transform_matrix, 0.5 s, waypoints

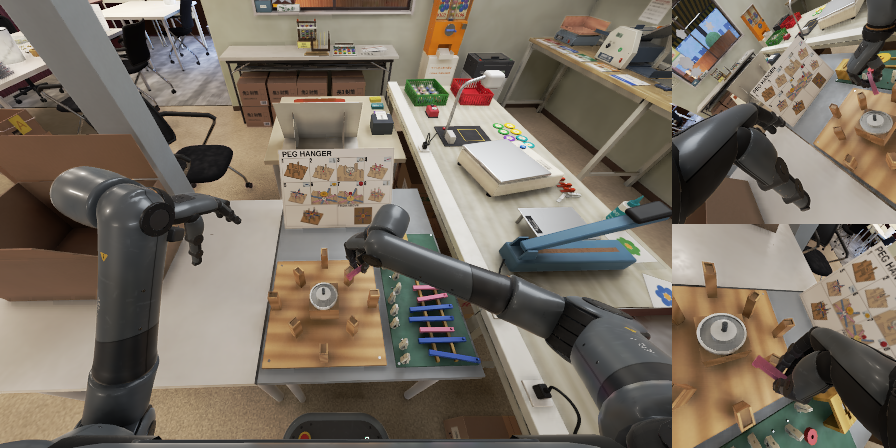R 514 -71 137, -20 -17 -97, 74 62 -26, 7, tips 17 35 124, 25 59 125, 6 58 125, -13 42 57. L 459 254 342, -1 1 -100, -94 34 1, 96, tips 17 13 122, 29 -106 123, 6 -107 125, -18 -107 121. Base. Head 0 49. Camera 129 0 759, 66 0 -75, 0 -100 0
right matrix: -0.644 0.738 -0.201 0.514 0.765 0.622 -0.165 -0.071 0.003 -0.260 -0.966 0.137; gripper: 0.007; thumb: 0.017 0.035 0.124; index: 0.025 0.059 0.125; middle: 0.006 0.058 0.125; ring: -0.013 0.042 0.057
left matrix: -0.336 -0.942 -0.011 0.459 -0.942 0.336 0.007 0.254 -0.003 0.013 -1.000 0.342; gripper: 0.096; thumb: 0.017 0.013 0.122; index: 0.029 -0.106 0.123; middle: 0.006 -0.107 0.125; ring: -0.018 -0.107 0.121
base: 0.000 0.000 0.000
head: -0.002 0.848

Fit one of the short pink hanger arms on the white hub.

right matrix: -0.726 0.653 -0.215 0.506 0.687 0.696 -0.209 -0.013 0.013 -0.299 -0.954 0.122; gripper: 0.000; thumb: 0.019 0.047 0.120; index: 0.024 0.054 0.123; middle: 0.006 0.052 0.123; ring: -0.013 0.041 0.058
left matrix: -0.336 -0.942 -0.011 0.459 -0.942 0.336 0.006 0.254 -0.002 0.013 -1.000 0.342
